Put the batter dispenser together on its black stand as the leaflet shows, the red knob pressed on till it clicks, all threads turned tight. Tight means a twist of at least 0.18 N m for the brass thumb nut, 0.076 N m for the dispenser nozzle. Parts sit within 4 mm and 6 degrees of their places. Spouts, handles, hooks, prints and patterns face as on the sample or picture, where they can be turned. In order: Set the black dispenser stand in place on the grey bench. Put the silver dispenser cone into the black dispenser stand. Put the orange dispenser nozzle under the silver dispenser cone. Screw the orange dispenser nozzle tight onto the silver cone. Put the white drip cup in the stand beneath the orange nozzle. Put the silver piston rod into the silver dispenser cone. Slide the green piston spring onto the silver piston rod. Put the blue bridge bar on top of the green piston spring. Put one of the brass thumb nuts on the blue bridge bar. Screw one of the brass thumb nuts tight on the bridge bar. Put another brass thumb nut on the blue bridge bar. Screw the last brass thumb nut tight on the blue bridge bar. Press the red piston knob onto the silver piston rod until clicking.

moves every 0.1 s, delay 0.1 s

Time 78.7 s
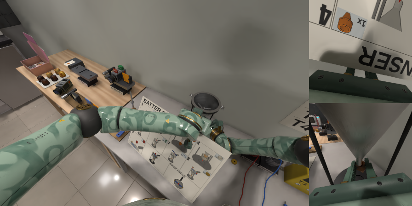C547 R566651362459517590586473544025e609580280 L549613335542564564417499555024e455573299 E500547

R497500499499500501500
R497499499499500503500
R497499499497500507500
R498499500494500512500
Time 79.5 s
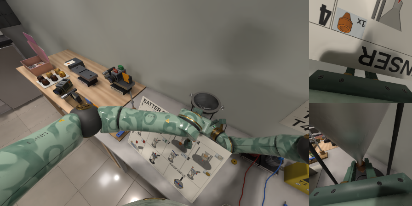C547 R565650361455518587589498546025e610579280 L549613335542564564417499555024e455573299 E500547

hold
hold
R501497502501517500500
R502495502501532500500e497515490
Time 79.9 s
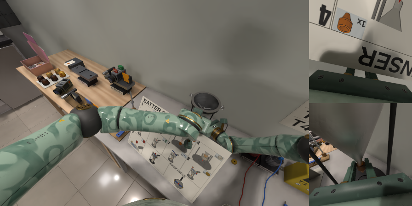C547 R566650361463517591593500538025e610580279 L549613335542564564417499555024e454573299 E500547

R502497500499524499500
R500498499499509499500 L501500501
hold
R499497499501499500500
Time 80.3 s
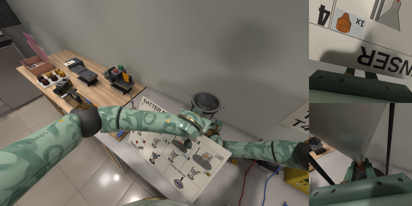C547 R566649361484519597599499517025e609582277 L549613334542565564417499555024e455573299 E500547

R498497499501493500500
R497498499501487501500
R497498499501484501500
R497498499500483500500
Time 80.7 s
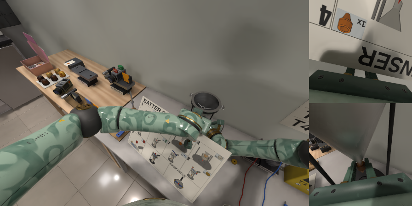C547 R566649361468518593595499532025e611580278 L549613335542564564417499555024e455573299 E500547

R497498499500483500500
R497498499500483500500
R498498499501484500500
R498498499501484500500
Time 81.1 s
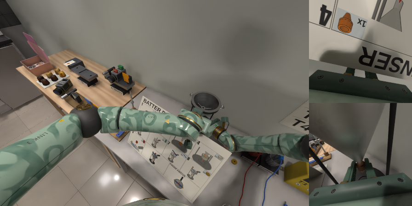C547 R565649361446518582584499555025e610577281 L549613335542564564417499555024e455573299 E500547

R498498500500483500500
R498498500500484501500
R499499500500491501500
R499500500500497500500
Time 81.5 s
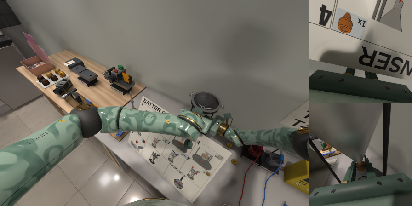C547 R565649361430518569570499571025e606578284 L549613335542564565416499555024e455573299 E500547

hold
hold
R499499500501500500516 L500500501499500499510
L500500501499500499504
hold
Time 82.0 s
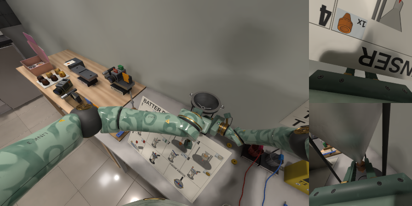C547 R564649361430518569570499572041e606578284 L549613335542564564417500555024e454573299 E500547

L501500501500500500500
L501500500
hold
hold
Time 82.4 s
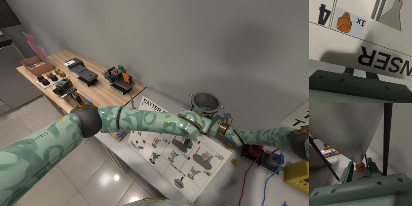C547 R565649361430518569570499572041e606578284 L549613335542564564417500555028e455573299 E500547

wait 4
R500499499
R500499498
hold
hold
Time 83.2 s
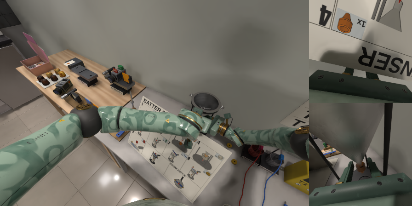C547 R565649360430518569570499572041e607578284 L549613335542564564417500555028e455573299 E500547

hold
R500504500500513501500
R501508500500525501500
R501506499500528501500
R502501500500527500500
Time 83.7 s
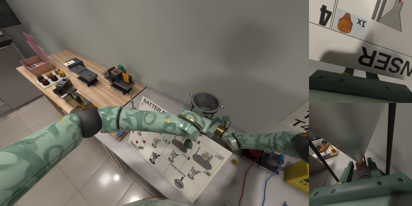C547 R565651360447517583584500554041e610580279 L549613335542564564417500555028e455573299 E500547

R502500500500528500500
R502500500500526500500
R501501499499517500500
hold
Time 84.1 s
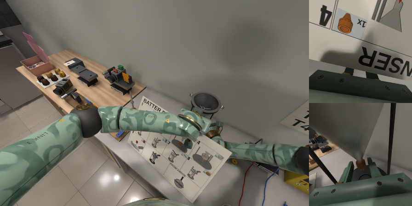C547 R565651361482517597598501518041e609586274 L549613335542564564417500555028e455573299 E500547

L500500500
hold
R500499500501497499482
R498498501501482500500
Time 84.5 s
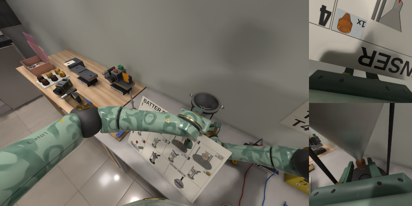C547 R565651360484518597599500516041e609586274 L549613335542564564417500555028e455573299 E500547

R498498501501467500500
R499499499501460500500
R499501497499461499500
R498501497498475499497
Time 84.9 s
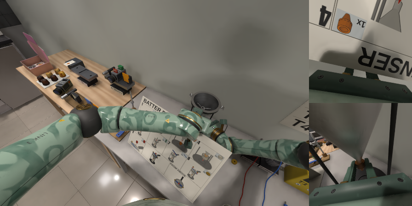C547 R565651360442515580581499559025e608581280 L549613335542564564417500555028e454573299 E500547

R499500499498493500509
R501500502500516500500
R502499503501533500500e516504481
R502499501500540500500
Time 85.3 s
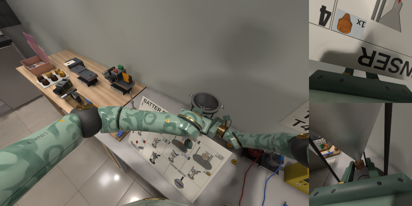C547 R565651361444516581582499557034e610582277 L549613335542564564417500555028e455573299 E500547

R503500500499538500500
R503501499499525500500
R501501499499507500488
R498499500501484500500
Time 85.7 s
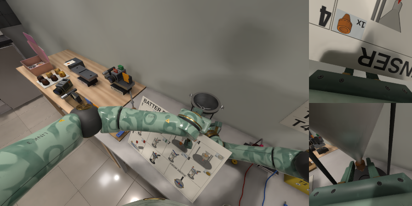C547 R566651361483517597599500517033e609588272 L549613335542564564417500555028e455573299 E500547

R497499499501467500500e506480515
R498500498500460500500
R499500498499461499500
R498501497498474499500
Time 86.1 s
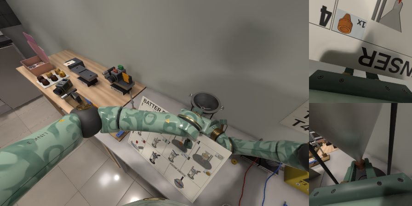C547 R565651361442515580581499559025e608582280 L549613335542564564417500555028e455573299 E500547

R499501499498493499509
R501500501500516500500
R503500502500533500500e518505478
R502499501500540500500
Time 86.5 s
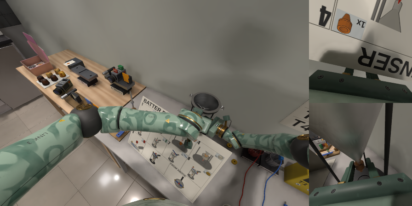C547 R565651361444516581582499557034e610582276 L549613335542564564417500555028e455573299 E500547

R502500500499539500500
R503501499499525500500
R501501499500506499489
R498499500501484500500e505488508
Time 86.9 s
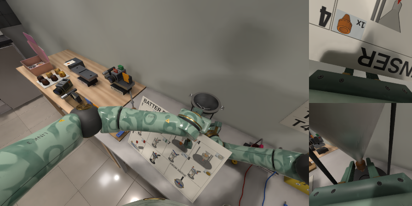C547 R566651361483517597599500517033e609589270 L549613335542564564417500555028e455573299 E500547

R497499499500468501500
R498499499500460500500
R498501497499461499497
R498501497498474499500
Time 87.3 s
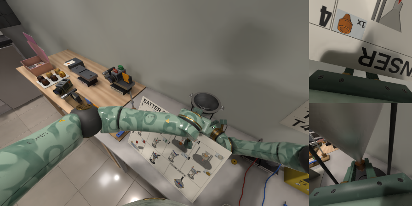C547 R565651361442515580581499559025e608582279 L549613335542564564417500555028e455573299 E500547

R499501499498493499509
R501500502500516500500
R503499503501533500500e517506478
R503499501500540500500
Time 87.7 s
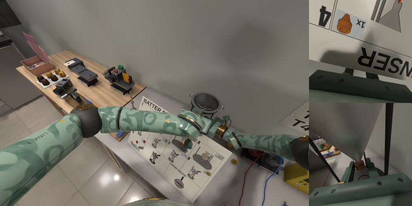C547 R565651361444516581582500557034e610583275 L549613335542564564417500555028e455573299 E500547

R503500500499539500500
R502502499499525499500
R501501498499506499489
R498499500501484500500
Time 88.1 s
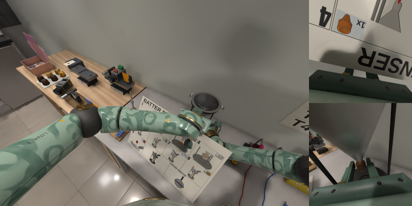C547 R566651361483517597599499517034e610589269 L549613335542564564417500555028e455573299 E500547

R497498500501468501500e507478517
R498500498500460500500
R498501498499461500500
R498501497498474499497
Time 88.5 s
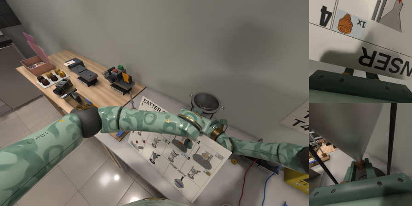C547 R565651361442515580581499559025e608583278 L549613335542564564417500555028e455573299 E500547

R499501498498493499510
R501500501500516500509
R503499502500533500500
R503498501500540500500e508518472
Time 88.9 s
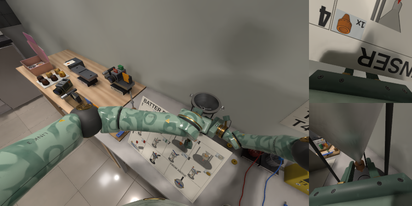C547 R565651361444516581582499557034e611584274 L549613335542564564417500555028e455573299 E500547

R503500500500539500500
R502502499499525499500
R501502499499506499489
R498499500501485500500
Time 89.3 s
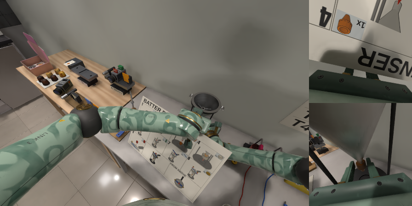C547 R566651361483517597599499517025e610590268 L549613335542564564417500555028e455573299 E500547

R497499500501469501497
R498500499500462500500
R498500498499462499500
R498501497498473499500
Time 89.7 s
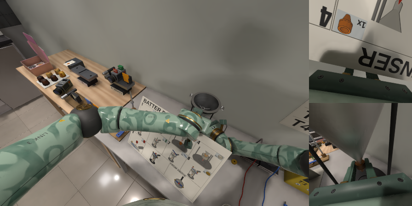C547 R565651361443515581582499558025e609583277 L549613335542564564417500555028e455573299 E500547

R499501499498489499510
R501500501499511500509
R502499502500529500500e517505478
R502499500500538500500
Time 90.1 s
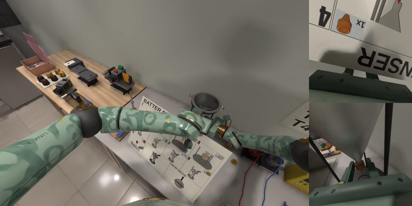C547 R565651361441516579580499560034e611584274 L549613335542564564417500555028e455573299 E500547

R503499500500540500500e496526474
R503501499499529500500
R502502499499513499489
R499500500501492500500
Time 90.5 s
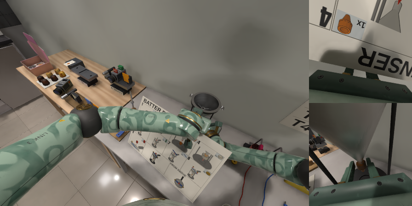C547 R566651361483517597598500517025e609591267 L549613335542564564417500555028e455573299 E500547

R497499500501473501497
R498500499500464500500
R499501498499464499500
R498501498498471499500
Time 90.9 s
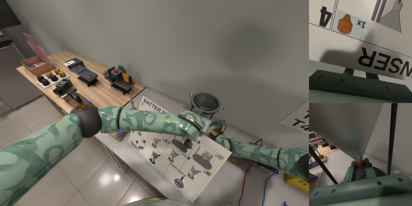C547 R565651361448516584585499552025e610584274 L549613335542564564417500555028e455573299 E500547

R499501498498482499500
R500501499499491499500
hold
R500500500
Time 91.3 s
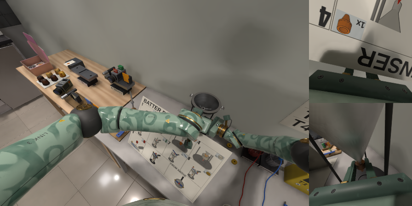C547 R564651360430517569570499571025e607583279 L549613335542564564417500555028e455573299 E500547

hold
R500500500500500500509
R501500501500510500500
R502500502500526500500
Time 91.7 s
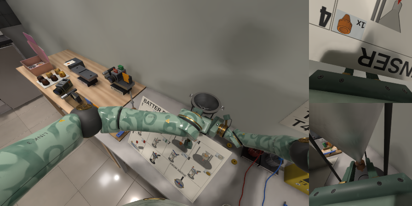C547 R565651360434517573574500567034e608583277 L549613335542564564417500555028e455573299 E500547

R502499501500536500500e513515471
R502498500501538500500
R502501499500533500500
R502502499499519500500
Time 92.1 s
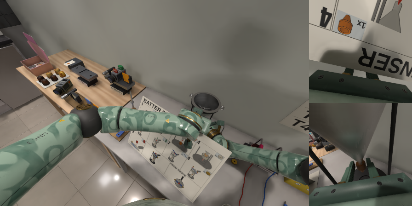C547 R565651361479517596598500522034e610592266 L549613335542564564417500555028e455573299 E500547

R501500500500500500489
R498498500501480500500
R497499499500467500500
R498500499500462500500
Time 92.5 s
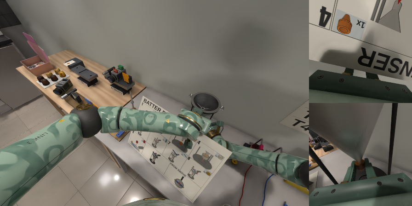C547 R565651361458516590591499542025e611588269 L549613335542564564417500555028e455573299 E500547

R498500498499464500497
R498500498498476499500
R500500499498494499509
R501500500500514500500
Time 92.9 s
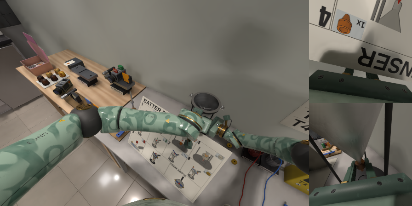C547 R564651360431517571572500570034e608584277 L549613335542564564417500555028e455573299 E500547

R502499502501530500500e515509475
R502499501500536500500
R502500500499537500500
R503501499499529499500
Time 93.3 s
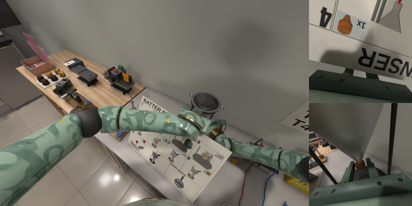C547 R565650361472516595596500528034e610591266 L549613335542564564417500555028e455573299 E500547

R502502499499514499489
R499500500500494500500
R498499500501475501500e511478517
R498499499501465500500
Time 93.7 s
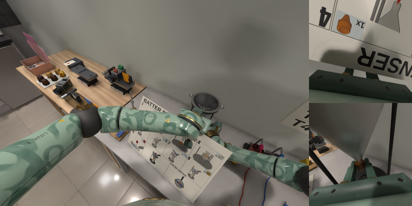C547 R565651361468516593594500533025e611590267 L549613335542564564417500555028e455573299 E500547

R499500499499463500497
R498501497498466500500
R498501498498479499500
R500500500499498499509
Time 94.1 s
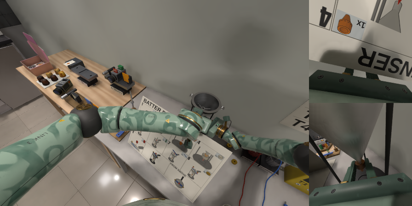C547 R564651360431517570571500570025e608584277 L549613335542564564417500555028e455573299 E500547

R501500501500519500500
R502499501500532500500
R502499500500536500500e504522468
R503499500500536500500
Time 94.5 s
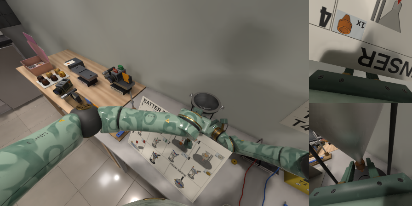C547 R565651361463516591593500538034e611589268 L549613335542564564417500555028e454573299 E500547

R503501500499525499500
R502502499499510499489
R498500500500490500500
R497498500501473501500e512476520
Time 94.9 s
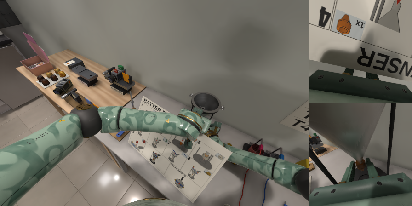C547 R565651361477517596597499523026e610593264 L549613335542564564417500555028e455573299 E500547

R498499499500464500496
R499500498499462500500
R499500497498468500500
R499500498498483499500
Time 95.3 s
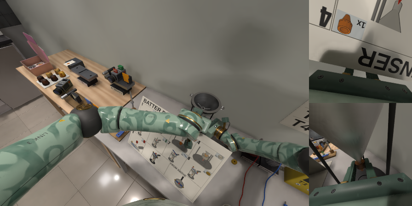C547 R565651360433517573574499568025e609584276 L549613335542564564417500555028e455573299 E500547

R500500500499502500510
R501499501501522500509
R502499501501533500500
R502499500500536500500e501525467
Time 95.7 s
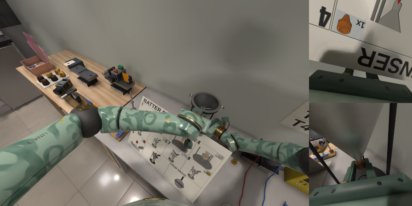C547 R565651361453517587588499548025e611587270 L549613335542564564417500555028e455573299 E500547

R503499500500534500500
R502501499499523500500
R501501499499508500489
R499499500501488500500
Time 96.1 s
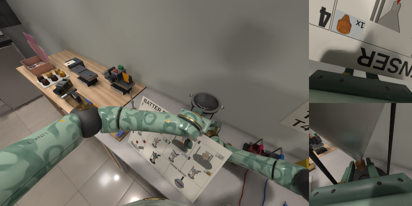C547 R566651361483518597599500517025e609595262 L549613335542564564417500555028e455573299 E500547

R498499500501473500497
R498500499500466500500
R499500498499464500500
R498501497498468500500
